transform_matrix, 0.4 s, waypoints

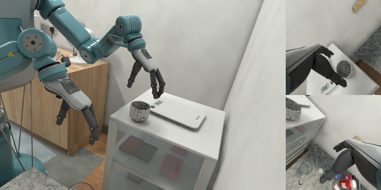R 563 -67 861, 0 0 -100, 100 0 0, 96, tips 15 -12 123, 21 106 124, 4 106 125. L 630 181 922, 0 0 -100, -99 12 0, 96, tips 15 10 124, 21 -103 125, 4 -103 125. Camera 863 -399 1167, -34 86 -39, 89 42 16
right matrix: 0.001 1.000 0.000 0.563 1.000 -0.001 0.001 -0.067 0.001 0.000 -1.000 0.861; gripper: 0.096; thumb: 0.015 -0.012 0.123; index: 0.021 0.106 0.124; middle: 0.004 0.106 0.125
left matrix: -0.123 -0.992 0.002 0.630 -0.992 0.123 -0.004 0.181 0.004 -0.003 -1.000 0.922; gripper: 0.096; thumb: 0.015 0.010 0.124; index: 0.021 -0.103 0.125; middle: 0.004 -0.103 0.125

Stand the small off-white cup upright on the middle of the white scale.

right matrix: 0.000 1.000 0.000 0.563 1.000 0.000 0.000 -0.067 0.000 0.000 -1.000 0.825
left matrix: -0.123 -0.992 0.000 0.630 -0.992 0.123 -0.003 0.181 0.003 -0.001 -1.000 0.922; index: 0.021 -0.104 0.125; middle: 0.004 -0.104 0.125
